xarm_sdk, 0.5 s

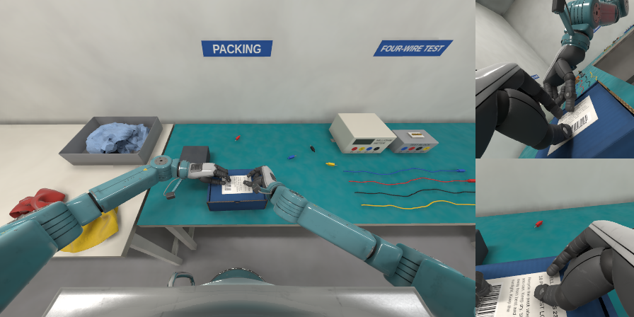R 459 -41 97, 30 65 -70, 92 -39 3, 9, tips 17 29 125, 16 62 125, 6 44 74. L 442 46 106, 3 -67 -74, -3 74 -67, 4, tips 15 -34 124, 16 -62 125, 7 -43 74. Base. Head 0 50. Camera 130 -1 615, 64 0 -77, 0 -100 0
right.set_servo_cartesian([459.2, -41.3, 97.4, 177.3, -45.7, 69.2])
right.set_gripper_position(77)
right.move_thumb(17.0, 29.0, 124.7)
right.move_index(15.5, 61.9, 125.0)
right.move_middle(6.5, 43.6, 73.8)
left.set_servo_cartesian([442.2, 46.0, 106.0, -137.8, 0.2, -177.5])
left.set_gripper_position(35)
left.move_thumb(15.0, -33.6, 124.2)
left.move_index(15.5, -61.6, 125.2)
left.move_middle(6.6, -43.5, 74.0)
base.move(0.0, 0.0, 0.0)
head.move(-0.1, 50.4)

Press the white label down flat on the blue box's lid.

right.set_servo_cartesian([455.0, -23.5, 105.2, 178.3, -45.1, 73.2])
right.set_gripper_position(275)
right.move_thumb(11.9, 15.2, 123.6)
right.move_index(14.3, 80.6, 125.8)
right.move_middle(6.4, 43.6, 74.0)
left.set_servo_cartesian([441.2, 60.0, 111.1, -138.2, 0.1, -177.5])
left.set_gripper_position(199)
left.move_thumb(13.9, -14.5, 126.4)
left.move_index(15.9, -60.9, 125.2)
left.move_middle(6.5, -43.4, 73.5)
base.move(0.0, 0.1, 0.0)
